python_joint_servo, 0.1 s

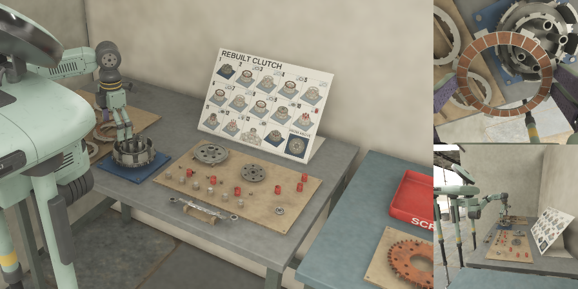R joints -96 111 65 125 58 97 -19, 529 151 105, 0 1 -100, -28 -96 -1, 118. Torso joints 585. Base. Camera -301 -855 856, 68 50 -53, 61 -79 3
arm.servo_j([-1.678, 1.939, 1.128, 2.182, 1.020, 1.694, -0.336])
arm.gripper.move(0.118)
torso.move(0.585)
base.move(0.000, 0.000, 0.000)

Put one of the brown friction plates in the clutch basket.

arm.servo_j([-1.568, 1.937, 1.116, 2.194, 1.009, 1.692, -0.453])
arm.gripper.move(0.113)
torso.move(0.584)
